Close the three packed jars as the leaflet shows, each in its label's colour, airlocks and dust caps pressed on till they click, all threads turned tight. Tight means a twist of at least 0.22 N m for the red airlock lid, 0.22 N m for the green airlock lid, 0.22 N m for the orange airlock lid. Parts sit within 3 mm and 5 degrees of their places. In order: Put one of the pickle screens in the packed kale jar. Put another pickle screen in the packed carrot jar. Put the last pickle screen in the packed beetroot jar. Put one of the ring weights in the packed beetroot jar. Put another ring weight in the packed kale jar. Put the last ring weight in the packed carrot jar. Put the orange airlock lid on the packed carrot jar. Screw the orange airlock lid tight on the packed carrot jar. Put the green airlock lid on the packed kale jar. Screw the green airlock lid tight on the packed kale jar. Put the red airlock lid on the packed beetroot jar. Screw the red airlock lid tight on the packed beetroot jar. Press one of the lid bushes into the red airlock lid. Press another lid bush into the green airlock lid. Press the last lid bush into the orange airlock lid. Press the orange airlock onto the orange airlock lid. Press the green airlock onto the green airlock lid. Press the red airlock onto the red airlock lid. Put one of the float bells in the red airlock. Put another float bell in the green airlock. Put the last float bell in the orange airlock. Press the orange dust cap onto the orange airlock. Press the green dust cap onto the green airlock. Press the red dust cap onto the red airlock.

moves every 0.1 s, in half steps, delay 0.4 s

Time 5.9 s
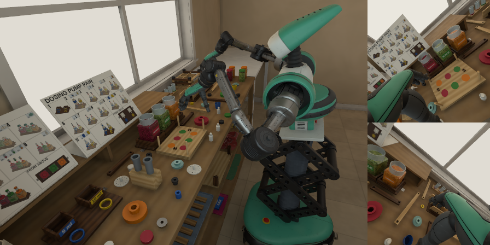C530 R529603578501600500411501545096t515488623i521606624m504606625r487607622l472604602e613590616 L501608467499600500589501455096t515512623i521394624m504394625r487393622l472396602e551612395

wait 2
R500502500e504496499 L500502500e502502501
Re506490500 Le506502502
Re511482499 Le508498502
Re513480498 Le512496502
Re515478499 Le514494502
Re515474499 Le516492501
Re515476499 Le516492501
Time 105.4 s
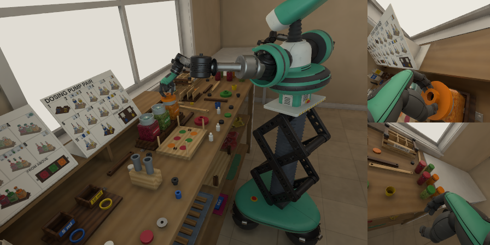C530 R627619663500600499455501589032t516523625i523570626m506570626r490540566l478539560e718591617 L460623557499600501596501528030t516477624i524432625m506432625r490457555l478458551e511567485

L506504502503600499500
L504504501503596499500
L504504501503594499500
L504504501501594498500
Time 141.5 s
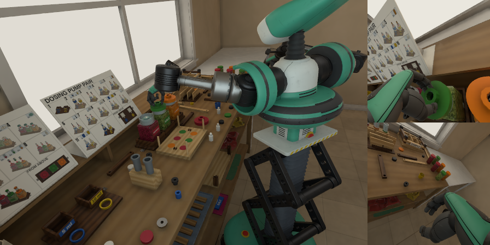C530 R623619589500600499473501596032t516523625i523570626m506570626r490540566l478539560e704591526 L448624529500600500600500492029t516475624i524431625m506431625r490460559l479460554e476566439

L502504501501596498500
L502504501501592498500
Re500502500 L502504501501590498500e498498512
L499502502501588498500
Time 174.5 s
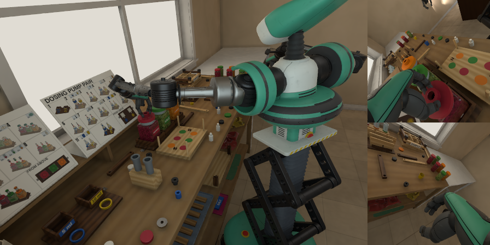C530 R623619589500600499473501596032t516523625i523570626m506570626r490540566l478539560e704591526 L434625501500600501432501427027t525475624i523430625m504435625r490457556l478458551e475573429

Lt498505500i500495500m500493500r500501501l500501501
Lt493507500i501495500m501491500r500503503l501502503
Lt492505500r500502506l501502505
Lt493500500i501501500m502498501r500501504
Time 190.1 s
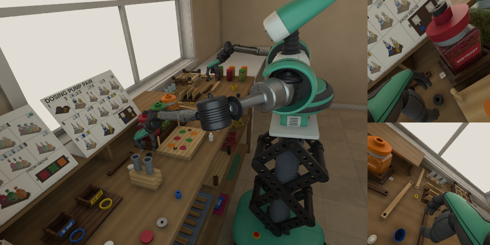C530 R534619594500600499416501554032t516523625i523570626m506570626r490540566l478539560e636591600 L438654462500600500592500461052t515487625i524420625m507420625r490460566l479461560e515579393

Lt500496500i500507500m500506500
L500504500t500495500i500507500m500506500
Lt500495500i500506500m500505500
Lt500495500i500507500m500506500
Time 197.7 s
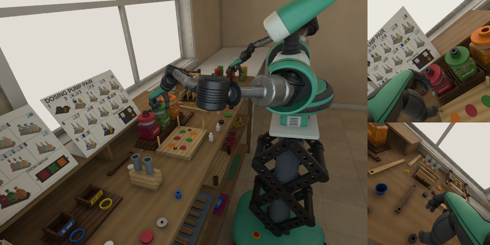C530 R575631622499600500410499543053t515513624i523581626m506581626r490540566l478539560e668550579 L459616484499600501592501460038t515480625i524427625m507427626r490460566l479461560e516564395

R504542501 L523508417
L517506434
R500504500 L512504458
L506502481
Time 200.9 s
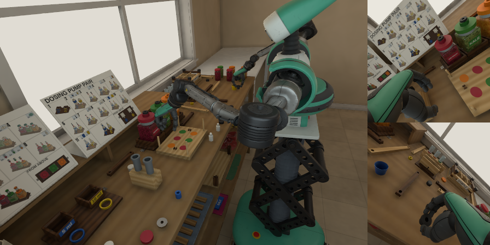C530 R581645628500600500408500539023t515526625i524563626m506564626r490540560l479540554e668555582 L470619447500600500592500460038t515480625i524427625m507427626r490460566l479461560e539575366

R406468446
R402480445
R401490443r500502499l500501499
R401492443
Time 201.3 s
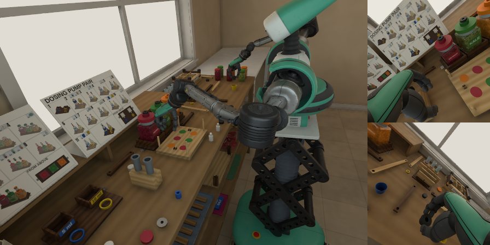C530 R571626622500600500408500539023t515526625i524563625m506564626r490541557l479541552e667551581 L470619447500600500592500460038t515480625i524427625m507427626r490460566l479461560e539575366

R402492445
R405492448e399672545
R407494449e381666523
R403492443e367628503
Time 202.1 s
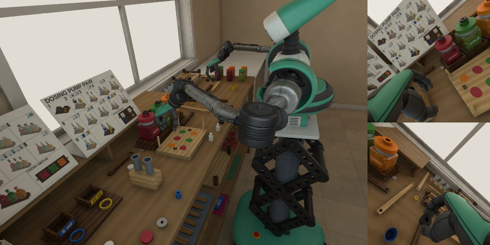C530 R532619599500600500408500540023t515526625i524563625m506564626r490543556l478542551e637589600 L470619447500600500592500460038t515480625i524427625m507427626r490460566l479461560e539575366

R403492443
R401492443
R401492443
R401492443
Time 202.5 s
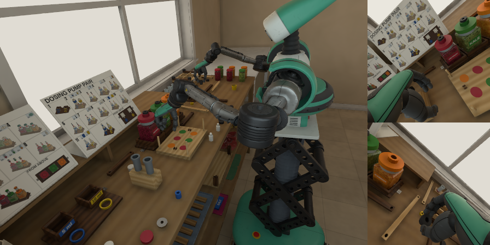C530 R511618587500600500408500540023t515526625i524563625m506564626r490543556l478542551e610603596 L470619447500600500592500461038t515480625i524427625m507427626r490460566l479461560e539575366

R403492443
R402494445499500502500
R409494450
R418494455
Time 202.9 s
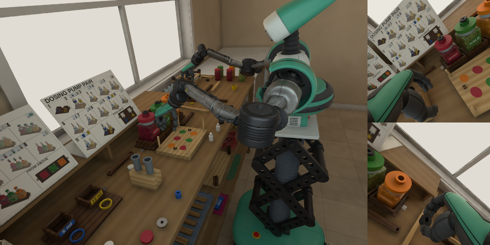C530 R490616575501600500408501540023t515526625i524563625m506564626r490543556l478542551e587603587 L470619447500600500592500460038t515480625i524427625m507427626r490460566l479461560e539575366

R435494462e453464451
R450496471e467466464
R473498487e485478482
hold
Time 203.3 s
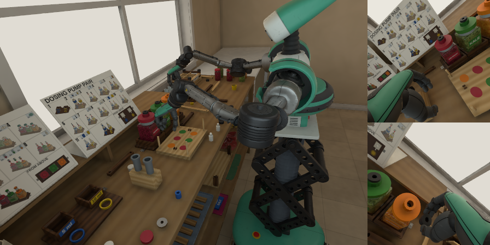C530 R470614563501600500408501540023t515526625i524563625m506564626r490543556l478542551e569598573 L470619447500600500592500460038t515480625i524427625m507427626r490460566l479461560e539575366

R499500504
hold
hold
R504512495504500499500
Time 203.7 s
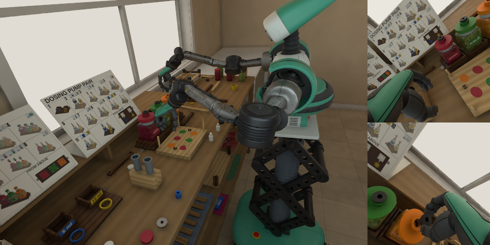C530 R459613556501600500408501540023t515526625i524563625m506564626r490543556l478542551e561591565 L470619447500600500592500460038t515480625i524427625m507427626r490460566l479461560e539575366

R505524491509500497500
R504526493
R501518496
R502516501
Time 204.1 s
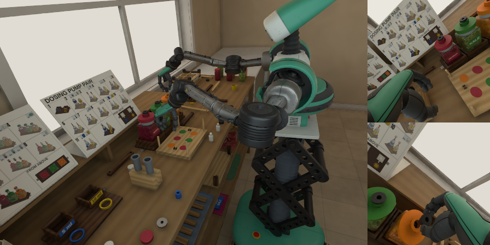C530 R459614557500600500408500540023t515526625i524563625m506564626r490543556l478542551e561591565 L470619447500600500592500460038t515480625i524427625m507427626r490460566l479461560e539575366

R502514501
R500516500
R498516499
R500510500
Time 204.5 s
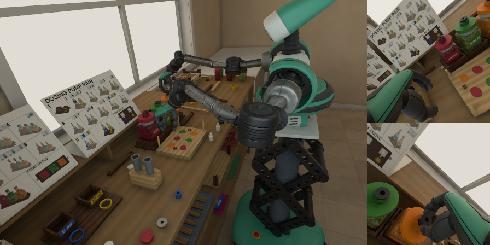C530 R460618556502600504408500540023t515526625i524563625m506564626r490543556l478542551e562593565 L470619447500600500592500460038t515480625i524427625m507427626r490460566l479461560e539575366

hold
R500502500
hold
Rt501510498i499496499m500495498
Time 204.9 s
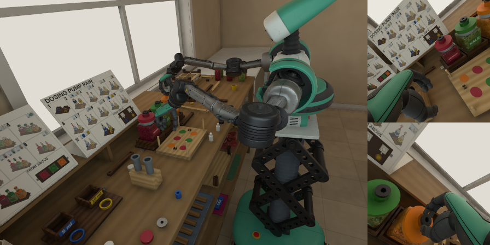C530 R460621556502600504408500540023t515525625i524563625m506564626r490543556l478542551e562595565 L470619447500600500592500460038t515480625i524427625m507427626r490460566l479461560e539575366

Rt500503500i500499500m500498500
R499504502t500499500i500501500m500501500
Rt500499500i500501500m500502500
Rt500499499i500502500m500503500
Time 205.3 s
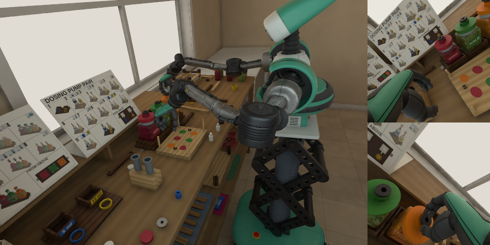C530 R460621556501600504408500540023t515525625i524563625m506563626r490543556l478542551e562595565 L470619447500600500592500460038t515480625i524427625m507427626r490460566l479461560e539575366

Rt500499500i500503500m500504501
Rt500496500i500507500m500509501r500499501l500499501
Rt500495500i500508500m500513501r500499502
Rt500497499m500514501r500498506l500499504
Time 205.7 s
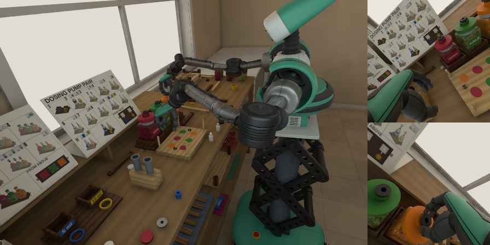C530 R460622556501600504408500539026t515523625i524564625m506563625r490543556l478542551e562595565 L470619447500600500592500460038t515480625i524427625m507427626r490460566l479461560e539575366

Rt500500499m500504500r500499504l501498506
R501488498t500499500i500504500m500502500
R503470499t500493500i500509500m500505500r500498503l500500503
R517458512500502500500t500491500i500510500m500507500r500498503l500500502
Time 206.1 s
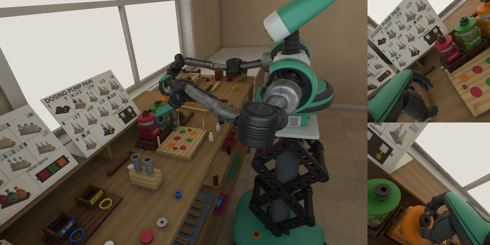C530 R460622556502600504408500540036t515519625i524570625m506571626r490542557l478541551e562595565 L470619447500600500592500460038t515480625i524427625m507427626r490460566l479461560e539575366

R546462534500504500500r500499503
R571474552500506500500r500500502l501499502
R585488563500508500500t500499500
R590496567498508499500r500501501e571520571
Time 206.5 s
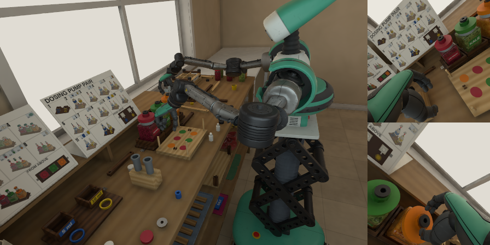C530 R460620556502600504408500540045t515517624i524576625m506578626r490541561l478540557e562594565 L470619447500600500592500460038t515480625i524427625m507427626r490460566l479461560e539575366

R590502567498510499500r500501501e577516567
R590506567498510499500
R590504567498510499500
R590506567498512499500
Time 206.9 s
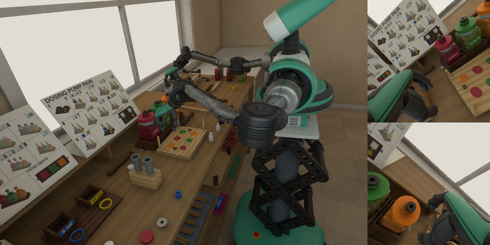C530 R472614565501600504410499543058t515510624i524583625m506583626r490539565l479539559e571597576 L470619447500600500592500460038t515480625i524427625m507427626r490460566l479461560e539575366

R590506567498512499500
R590506567498512499500
R590506567498512499500
R590506567498510499500
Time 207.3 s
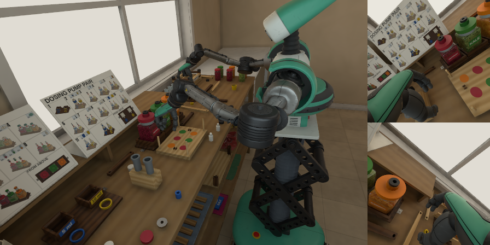C530 R491615579500600503413499549058t515510624i524583625m506583626r490540566l479539560e588600588 L470619447500600500592500460038t515480625i524427625m507427626r490460566l479461560e539575366

R590504567498510499500
R590504567498508499500e608456518
R590504567498508499500
R585504563
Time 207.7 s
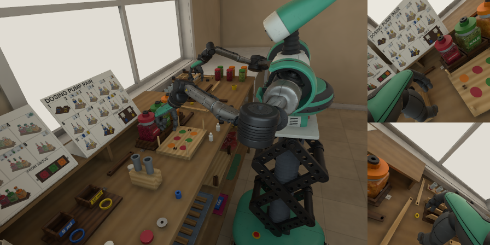C530 R509616593500600502418499557058t515510624i524583625m506583626r490540566l479539560e607601596 L470619447500600500592500460038t515480625i524427625m507427626r490460566l479461560e539576366

R576504556499504497500
R565502546
R551500537
R534500526500500500500
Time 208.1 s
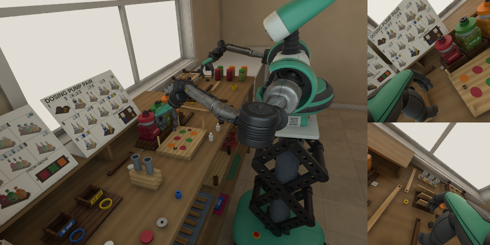C530 R528617607500600501422499562058t515510624i524583625m506583626r490540566l479539560e630593600 L470619447500600500592500460038t515480625i524427625m507427626r490460566l479461560e539575366

hold
hold
hold
hold
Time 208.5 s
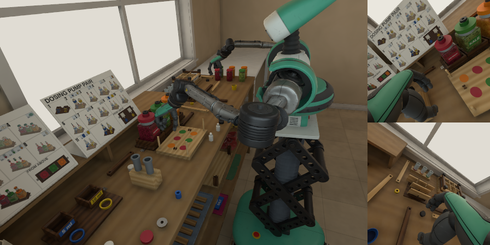C530 R542618617501600500423500564058t515510624i524583625m506583626r490540566l479539560e646577598 L470619447500600500592500460038t515480625i524427625m507427626r490460566l479461560e539575366

B499498503
B497494512
B493487525
B489479537
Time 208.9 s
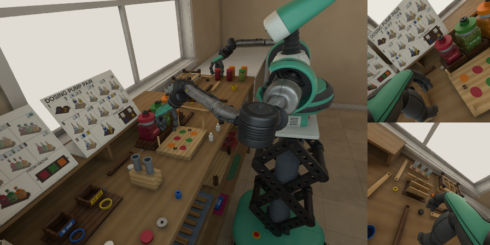C530 R543618619500600500423500564058t515510624i524583625m506583626r490540566l479539560e648574597 L470619447500600500592500460038t515480625i524427625m507427626r490460566l479461560e539575366

B486472549
B484467559
B482463568
B481459574
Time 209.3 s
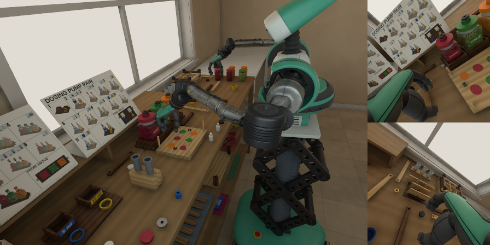C530 R540618618501600500421500561058t515510624i524583625m506583626r490540566l479539560e646574601 L472619444500600500593500464038t515480625i524427625m507427626r490460566l479461560e545575365

B480456578
B480455580
B480456579
B480458576
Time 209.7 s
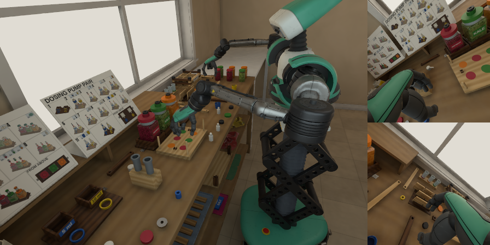C530 R529618615500600500412500547058t515510624i524583625m506583626r490540566l479539560e636574615 L491619432500600500598500479038t515480625i524427625m507427626r490460566l479461560e575575366

R498500499 B481461570
B484466562
B486471552
B489478541
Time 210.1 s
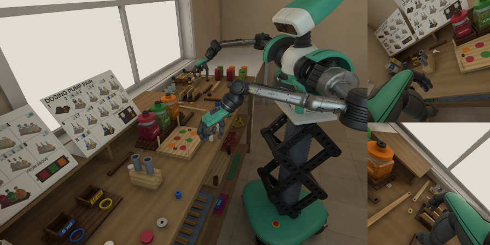C530 R514618608500600500403500526058t515510624i524583625m506583626r490540566l479539560e617574632 L518618421500600500600500502038t515480625i524427625m507427626r490460566l479461560e614575376

B492484529
B496492516
hold
B499500501
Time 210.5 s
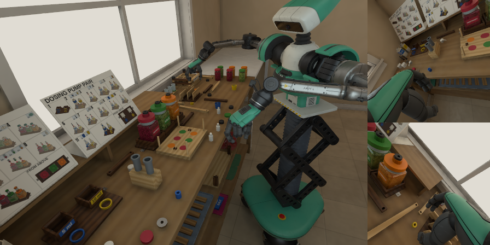C530 R503618599500600500400500508058t515510624i524583625m506583626r490540566l479539560e600574642 L541618417500600500598500520038t515480625i524427625m507427626r490460566l479461560e644575390

B499498502
B499497504
B498497506
B497496507
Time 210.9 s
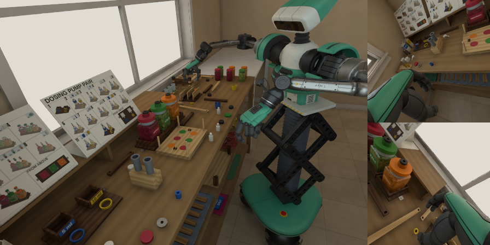C530 R500618596500600500400500502058t515510624i524583625m506583626r490540566l479539560e595574644 L548618416500600500597500526038t515480625i524427625m507427626r490460566l479461560e653575395

B497495509
B498495510
B497494512
B496493513
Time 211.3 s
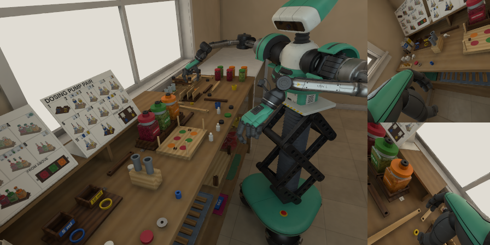C530 R499618595500600500400500501058t515510624i524583625m506583626r490540566l479539560e594574644 L549619416500600500596500527038t515480625i524427625m507427626r490460566l479461560e654575396

B496492514
B496492515
B495491516
B495491517
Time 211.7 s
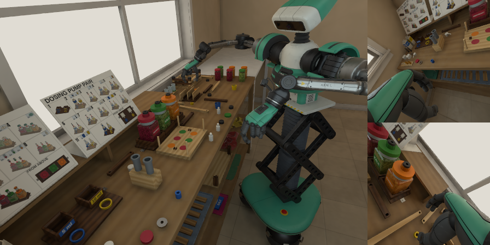C530 R497618593500600501400500498058t515510624i524583625m506583626r490540566l479539560e591574645 L553619415500600500595500530038t515480625i524427625m507427626r490460566l479461560e659575399

B495491517
B495491518
B495490518
B495490518
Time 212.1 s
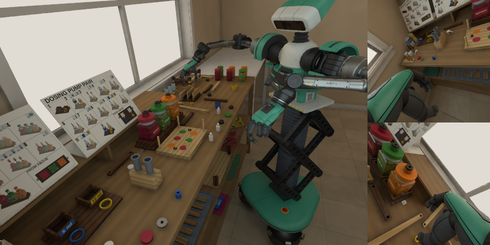C530 R495618591500600500400500494058t515510624i524583625m506583626r490540566l479539560e586574647 L559619416500600500594500534038t515480625i524427625m507427626r490460566l479461560e665575404

B495490518
B495490518
B495490518
B494490518
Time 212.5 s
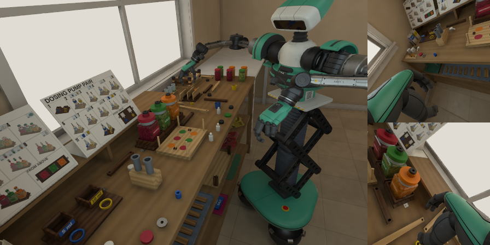C530 R493618588500600501401500489058t515510624i524583625m506583626r490540566l479539560e581574648 L565619416500600500592500539038t515480625i524427625m507427626r490460566l479461560e672575409

B495491518
B495491517
B496492515
B495492514
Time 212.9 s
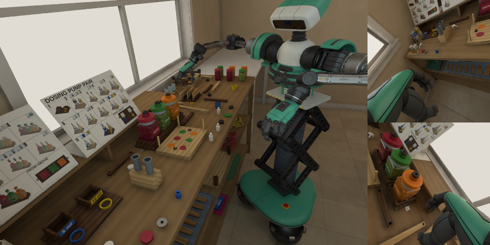C530 R491618585500600501401500483058t515510624i524583625m506583626r490540566l479539560e575574650 L572619417500600500590500543038t515480625i524427625m507427626r490460566l479461560e679575416

B496492514
B496493513
B497494511
B497495510
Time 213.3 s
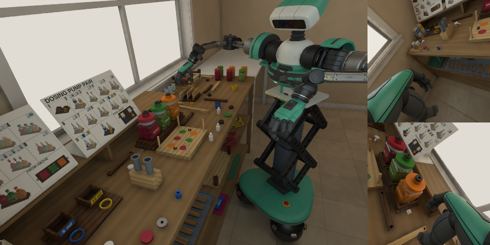C530 R489618582500600501402500479058t515510624i524583625m506583626r490540566l479539560e570574651 L578619418500600500588500548038t515480625i524427625m507427626r490460566l479461560e685575422

B498495509
B498496508
B498497506
B498498504
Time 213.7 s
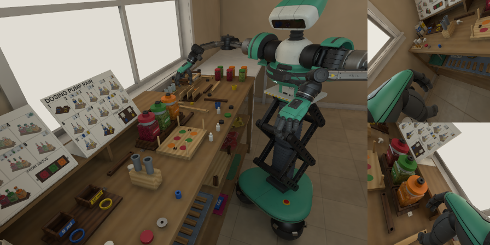C530 R488618579500600500403500475058t515510624i524583625m506583626r490540566l479539560e566574651 L583619419500600500586500551038t515480625i524427625m507427626r490460566l479461560e689575427

B499498502
hold
hold
hold
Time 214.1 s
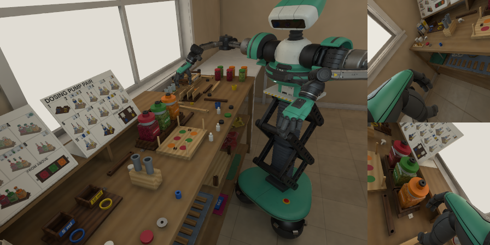C530 R487618578500600501404500473058t515510624i524583625m506583626r490540566l479539560e564574651 L586619419500600500585500553038t515480625i524427625m507427626r490460566l479461560e692575430

hold
hold
hold
hold
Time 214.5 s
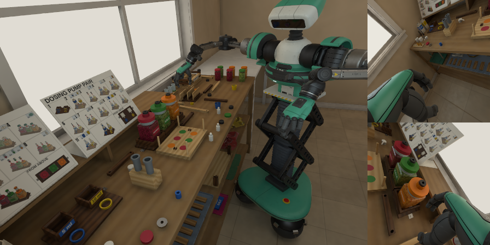C530 R487618578500600500404500472058t515510624i524583625m506583626r490540566l479539560e563574652 L586619420500600500585500553038t515480625i524427625m507427626r490460566l479461560e693575431

hold
hold
hold
hold
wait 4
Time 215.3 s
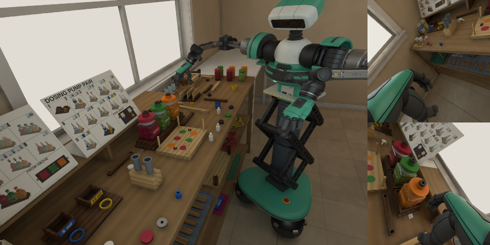C530 R487618578500600501404500472058t515510624i524583625m506583626r490540566l479539560e563574652 L586619420500600500585500553038t515480625i524427625m507427626r490460566l479461560e693575431

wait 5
R491502522500502500500
R481504546500504500500
R473504571500508500500
R469506584500512500500
R464508593500514500500
R460510597499516502500
R460508598499518502500
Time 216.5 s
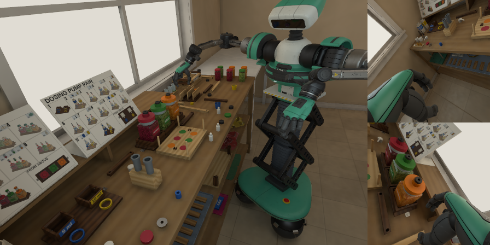C530 R484619584500600501403500474058t515510624i524583625m506583626r490540566l479539560e565571653 L586619420500600500585500553038t515480625i524427625m507427626r490460566l479461560e693575431

R460508598500518500500
R460508598500520500500
R460510598500520500500
R460510598502520501500
